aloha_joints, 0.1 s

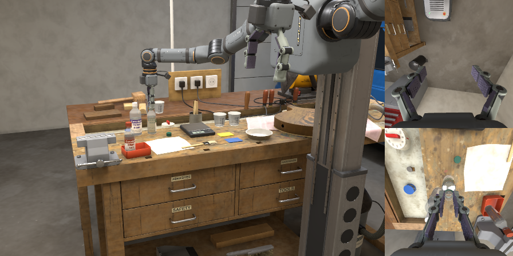R joints 23 57 51 50 -89 -33, 426 -658 158, 0 0 -100, -3 100 0, 18. L joints 2 128 116 132 -71 23, 413 329 449, 4 -12 -99, -7 99 -12, 99. Torso joints 930. Camera 823 1019 571, -32 -90 -30, -94 34 0
[0.027, 2.241, 2.025, 2.302, -1.239, 0.403, 0.94, 0.396, 0.991, 0.893, 0.880, -1.550, -0.578, 0.17, 0.930]

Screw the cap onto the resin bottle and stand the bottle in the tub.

[0.060, 1.951, 1.986, 2.227, -1.248, 0.522, 0.71, 0.394, 0.994, 1.043, 0.878, -1.654, -0.560, 0.10, 0.931]
